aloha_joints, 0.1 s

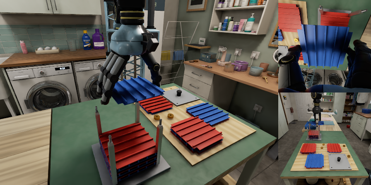R joints -15 46 -18 89 18 49 55, 801 31 230, -2 0 -100, 41 -91 -1, 144, tips 0 -86 176, 30 98 175, 0 82 179, -30 95 176. Torso joints 703. Base. Camera 1213 17 413, -89 7 -44, 7 100 1
[-0.254, 0.795, -0.320, 1.551, 0.306, 0.860, 0.967, 0.95, 0.000, -0.086, 0.176, 0.030, 0.098, 0.175, 0.000, 0.082, 0.179, -0.030, 0.095, 0.176, 0.703, 0.000, 0.000, 0.000]

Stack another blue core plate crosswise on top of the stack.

[-0.210, 0.874, -0.319, 1.417, 0.311, 0.905, 0.967, 0.85, 0.000, -0.074, 0.180, 0.030, 0.098, 0.175, 0.000, 0.063, 0.182, -0.030, 0.095, 0.176, 0.703, 0.000, 0.000, 0.000]
